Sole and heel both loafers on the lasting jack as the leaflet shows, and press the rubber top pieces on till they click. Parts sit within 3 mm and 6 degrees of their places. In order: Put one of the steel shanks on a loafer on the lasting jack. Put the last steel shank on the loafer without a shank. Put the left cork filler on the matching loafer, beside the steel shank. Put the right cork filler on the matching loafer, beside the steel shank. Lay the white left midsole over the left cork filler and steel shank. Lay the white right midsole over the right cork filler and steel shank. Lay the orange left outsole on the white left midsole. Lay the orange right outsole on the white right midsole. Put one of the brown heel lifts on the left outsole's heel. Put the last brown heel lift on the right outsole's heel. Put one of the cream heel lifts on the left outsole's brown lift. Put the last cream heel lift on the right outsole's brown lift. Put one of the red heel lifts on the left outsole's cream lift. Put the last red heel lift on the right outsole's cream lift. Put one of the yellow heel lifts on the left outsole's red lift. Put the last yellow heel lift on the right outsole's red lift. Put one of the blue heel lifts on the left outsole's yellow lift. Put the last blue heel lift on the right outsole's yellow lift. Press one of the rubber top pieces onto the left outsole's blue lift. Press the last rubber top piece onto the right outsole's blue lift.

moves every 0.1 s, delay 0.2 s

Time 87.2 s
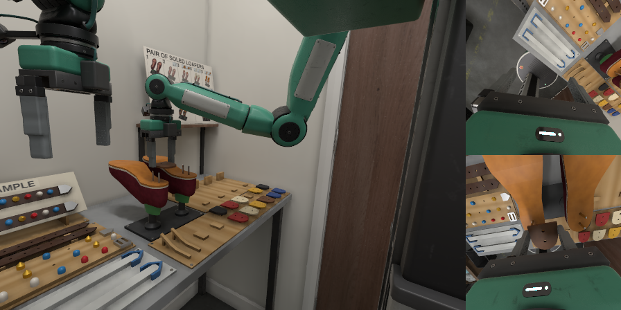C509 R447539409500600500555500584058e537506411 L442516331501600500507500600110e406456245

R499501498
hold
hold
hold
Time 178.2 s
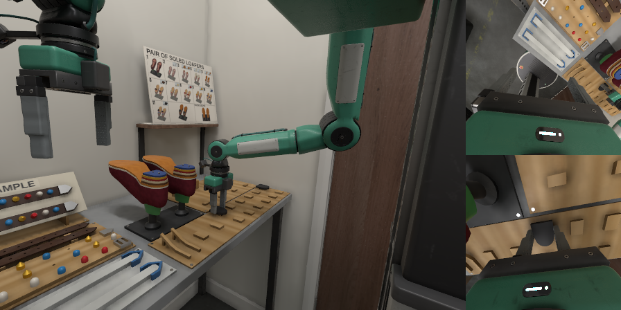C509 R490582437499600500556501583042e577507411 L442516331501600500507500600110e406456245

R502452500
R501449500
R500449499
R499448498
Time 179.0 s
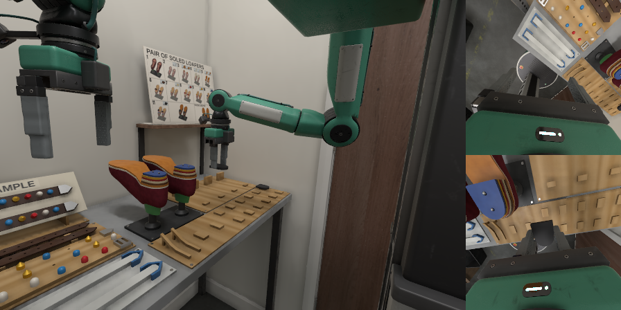C509 R488542435499600500556501583042e579505417 L442515331501600500507500600110e406456245

R461497470
R458502468
R459504469
R459505469
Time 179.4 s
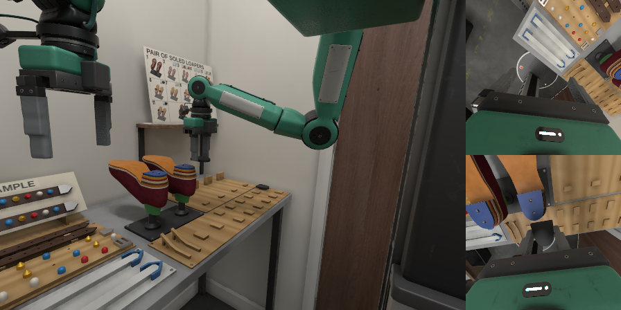C509 R472537424500600500556500583042e563508415 L442516331501600500507500600110e406456245

R460505470
R464504473
R470503477
R480502484
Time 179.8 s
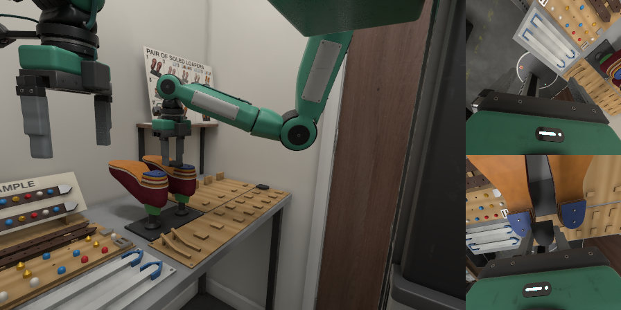C509 R452539410500600500556500583042e541508407 L442516331501600500507500600110e406456245

R489501490
R495501496
hold
R501501499500500500490
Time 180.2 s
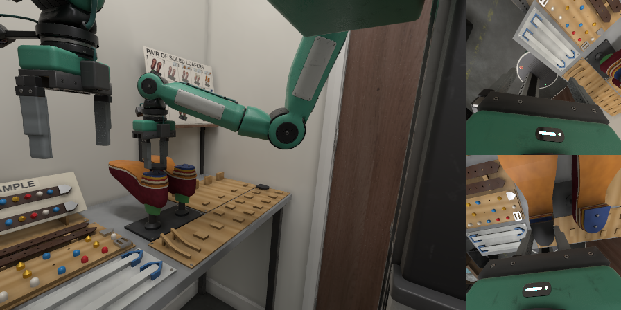C509 R445539406500600500556501583044e535507404 L442516331501600500507500600110e406456245

hold
R501500500
hold
hold
hold
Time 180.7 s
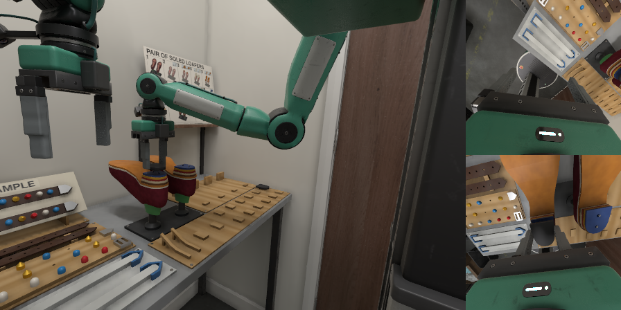C509 R445539405500600500556501583045e535507404 L442516331501600500507500600110e406456245

R501505500
R501509500
R502510500
R501509500
R501511500
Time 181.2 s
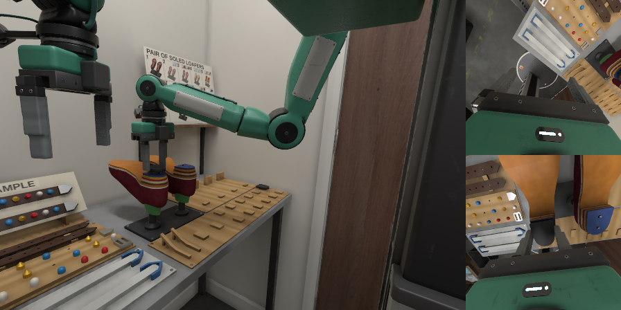C509 R445541405500600500556500583045e535507404 L442516331501600500507500600110e406456245

R501514500
R502514500
hold
hold
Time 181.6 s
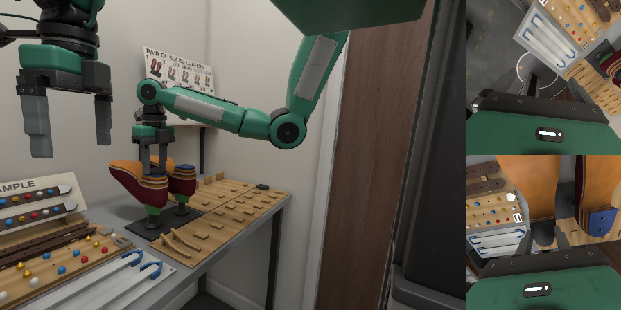C509 R444543406499600500556501583045e535507404 L442515331500600500507500600110e406456245

hold
R502507500499500499500
R502502500
R502499500
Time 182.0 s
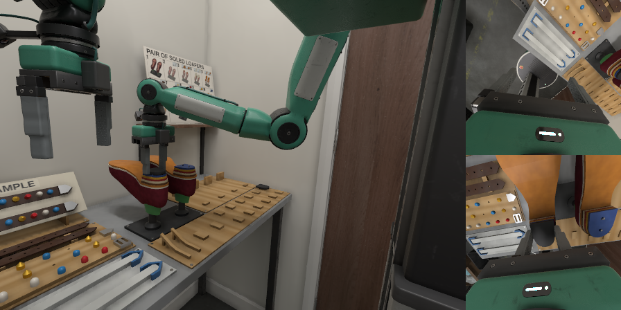C509 R444543406498600500556501583045e536508404 L442516331500600500507500600110e406457245

R502498500
hold
hold
hold
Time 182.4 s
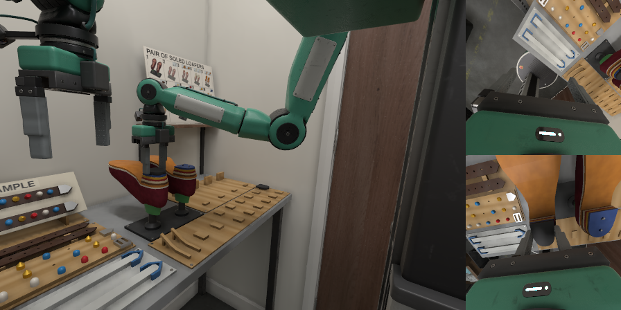C509 R444543406499600499556501583045e536508404 L442515331501600500507500600110e406456245

R502499500
R502501500500500500510
hold
hold
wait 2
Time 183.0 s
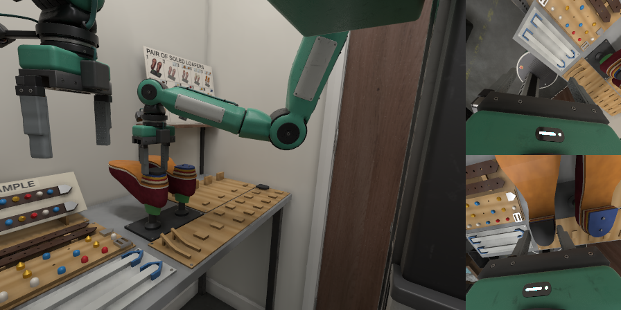C509 R445543406499600499556501583055e536508404 L442515331501600500507500600110e406456245

hold
R502488501
R505478504
R514481514
R523490525
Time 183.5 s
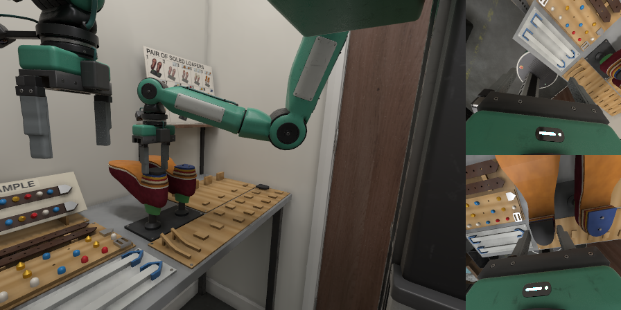C509 R445539406499600499556501583055e536507405 L442516331501600500507500600110e406456245

R531496534
R534499539
R535501540501500499500
R535500540
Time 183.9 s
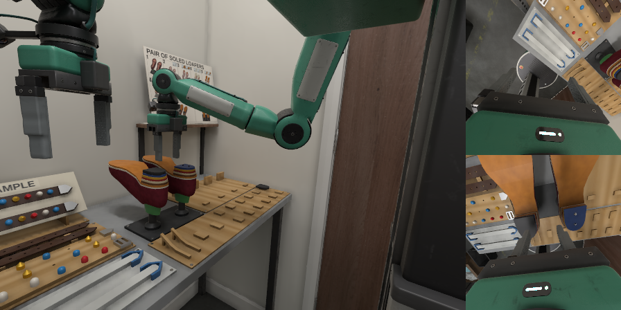C509 R456535418499600499556501583055e546508412 L442516331501600500507500600110e406456245

R536501540
R536501540
R535503540
R535506540
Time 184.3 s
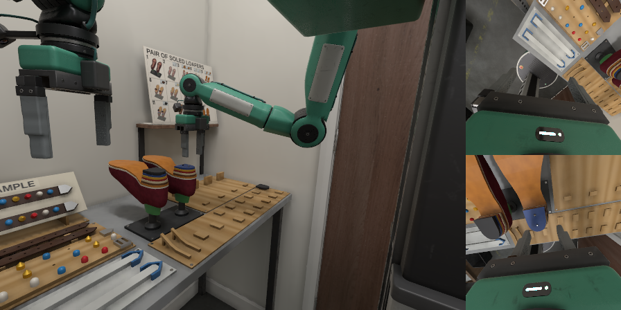C509 R471535435500600500555500583055e561506420 L442516331501600500507500600110e406456245

R534511539501500500500
R534515537
R533519537501500499500
R532521537
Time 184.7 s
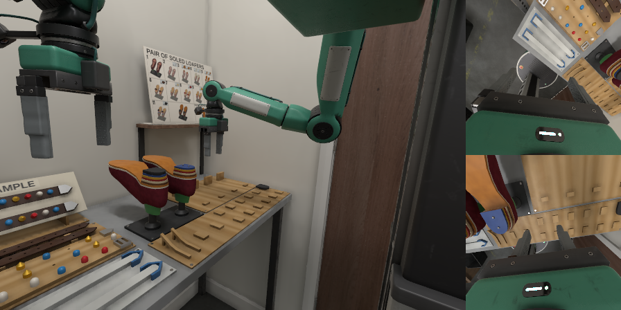C509 R487538452500600501555500583055e575502426 L442515331501600500507500600110e406456245

R532523537
R532523535
R531523535501500500500
R531523536
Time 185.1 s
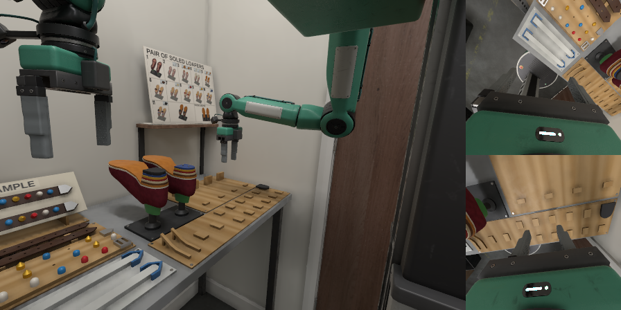C509 R501548468501600501555499583055e586498430 L442515331501600500507500600110e406456245

R532523536
R532523535501500500500
R532523535
R531523535
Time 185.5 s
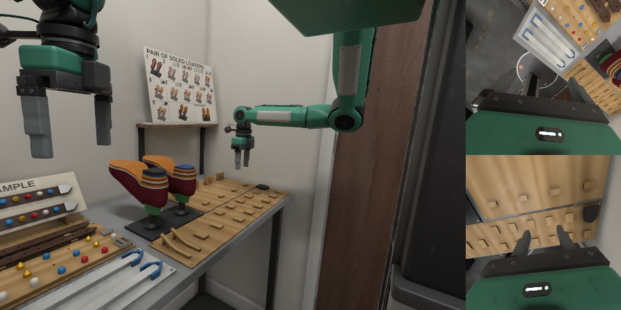C509 R513557482501600501555499583055e591494432 L442516331501600500507500600110e406456245

R531522536
R530522535
R527520531501500500500
R524516526
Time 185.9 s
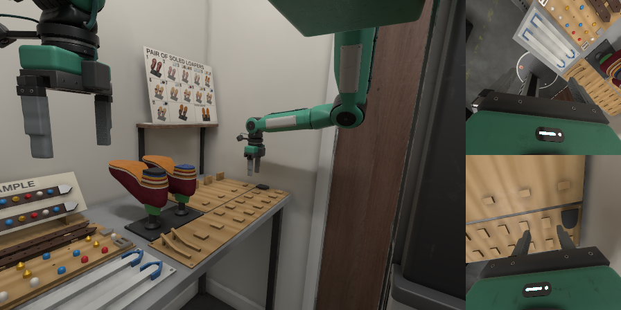C509 R529568500501600502555498583055e593491437 L442515331501600500507500600110e406456245

R517511518
R510507510
R505504504501500499500
R502501501
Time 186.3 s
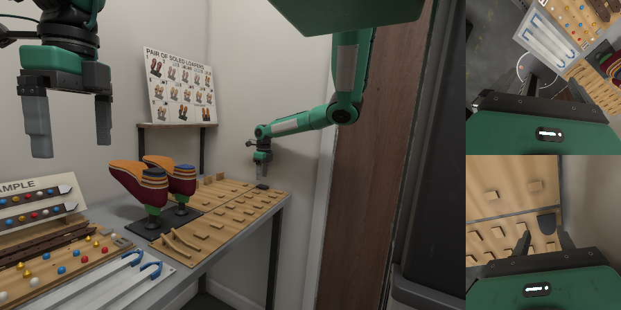C509 R538575510501600502555498583055e592489440 L442515331501600500507500600110e406456245

R501500500
hold
hold
hold
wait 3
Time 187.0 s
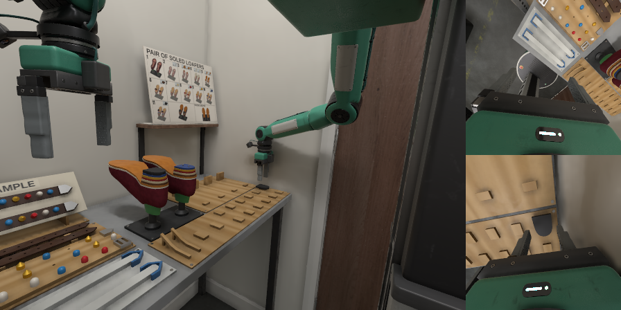C509 R539575510502600503555497583055e591489440 L442516331501600500507500600110e406456245

hold
hold
R500500499
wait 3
R501513499
R500524499
R500524499
R501518500
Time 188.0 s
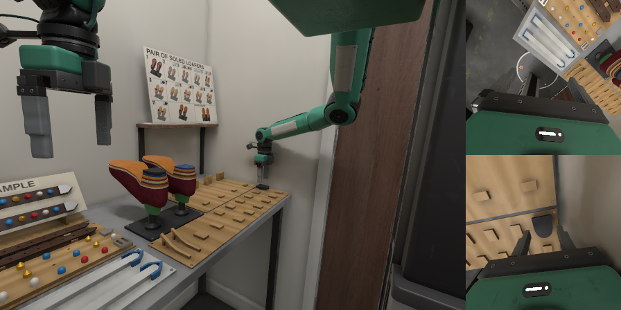C509 R539579510502600503555497583055e590490440 L442515331501600500507500600110e406456245

R501509499
R501503498
hold
R500501499500500500480
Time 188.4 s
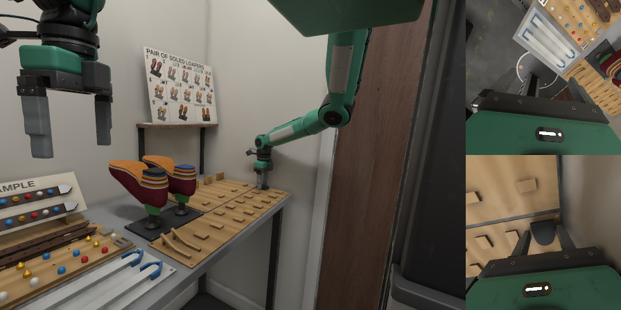C509 R539585510502600503555497583055e586491440 L442515331501600500507500600110e406456245

hold
hold
hold
hold
